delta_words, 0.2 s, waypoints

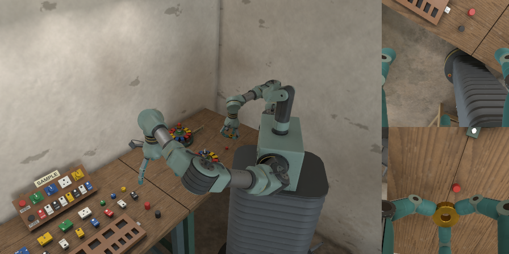R 227 1053 1477, 0 100 0, -55 0 84, 28, tips 0 -22 131, 20 11 131, -19 10 131. L -151 779 874, 0 100 0, -29 0 96, 142, tips 0 82 147, 71 -41 147, -71 -41 147. Base. Camera 1159, -1 55 84, 100 2 0

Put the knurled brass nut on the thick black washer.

R left 57 up 21 near 50 ccw 26 close 15t500504498i492496496m508496496 L right 0 tipaway 0 B500500500
